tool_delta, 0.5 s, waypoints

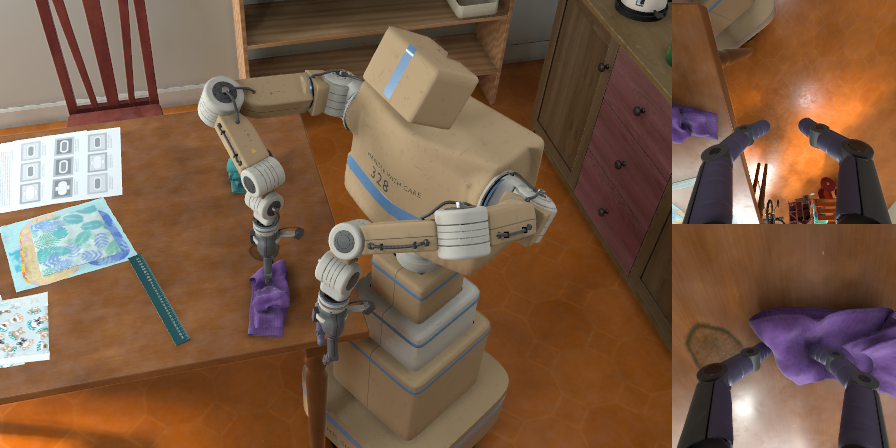R -149 1473 1271, 0 100 -1, 4 -1 -100, 40, tips 0 -22 146, 0 35 146. L -12 1344 945, -11 99 -4, 24 -1 -97, 30, tips 0 24 146, 0 -23 147. Base. Camera 2265, 1 72 70, 100 -1 0

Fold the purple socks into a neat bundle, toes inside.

R500499502501500500491t500509500i500500501 L500500500500500500501t500500500i500499500 B500500500
